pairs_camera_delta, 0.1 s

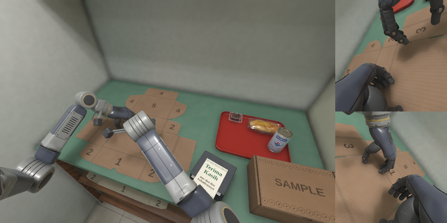R -96 111 651, 6 71 71, -16 -69 71, 55, tips 15 12 124, 21 81 125, 4 82 125, -12 82 122, -27 84 109. L -193 80 764, 6 71 70, -94 28 -20, 50, tips 15 -15 124, 21 -79 125, 4 -82 125, -12 -82 122, -28 -84 109. Base. Camera 1411, -6 -72 -69

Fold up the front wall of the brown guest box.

R: position x=-38 y=+12 z=+2 rotation rx=-0.1 ry=-3.1 rz=-2.6 thumb thumb_x=+0 thumb_y=+0 thumb_z=+0 index index_x=+0 index_y=-1 index_z=+0 middle middle_x=+0 middle_y=-1 middle_z=+0 ring ring_x=+0 ring_y=+0 ring_z=+0 little little_x=+0 little_y=+0 little_z=+0 | L: position x=-2 y=+14 z=+10 rotation rx=-0.8 ry=-0.1 rz=+0.5 grip=+20 thumb thumb_x=+0 thumb_y=+17 thumb_z=+0 index index_x=+1 index_y=-5 index_z=+1 middle middle_x=+0 middle_y=-2 middle_z=+0 ring ring_x=+0 ring_y=+0 ring_z=+0 little little_x=+0 little_y=+1 little_z=+0 | base forward=+0 left=+0 turn_left=+0.0
